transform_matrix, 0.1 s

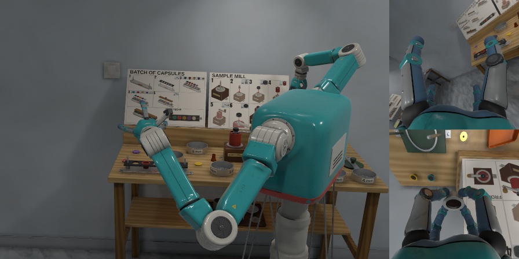R 257 -710 264, 10 -17 -98, 96 -23 14, 25, tips 0 -21 123, 20 0 123, 0 18 122, -18 0 122. L 416 376 384, 72 -69 -7, -69 -72 2, 126, tips 0 73 123, 73 0 123, 0 -73 123, -73 0 123. Base. Camera -414 1485 844, 47 -82 -32, -86 -51 4
right matrix: 0.245 0.964 0.102 0.257 0.959 -0.225 -0.173 -0.710 -0.144 0.140 -0.980 0.264; gripper: 0.025; thumb: 0.000 -0.021 0.123; index: 0.020 0.000 0.123; middle: 0.000 0.018 0.122; ring: -0.018 0.000 0.122
left matrix: 0.070 -0.692 0.718 0.416 -0.034 -0.721 -0.692 0.376 0.997 0.024 -0.074 0.384; gripper: 0.126; thumb: 0.000 0.073 0.123; index: 0.073 0.000 0.123; middle: 0.000 -0.073 0.123; ring: -0.073 0.000 0.123
base: 0.000 0.000 0.000

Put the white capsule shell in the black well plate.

right matrix: 0.244 0.965 0.094 0.253 0.961 -0.227 -0.155 -0.656 -0.129 0.128 -0.983 0.255; gripper: 0.024; thumb: 0.000 -0.020 0.122; index: 0.019 0.000 0.123; middle: 0.000 0.018 0.123; ring: -0.017 0.000 0.122
left matrix: 0.069 -0.693 0.718 0.416 -0.034 -0.721 -0.692 0.376 0.997 0.023 -0.073 0.385
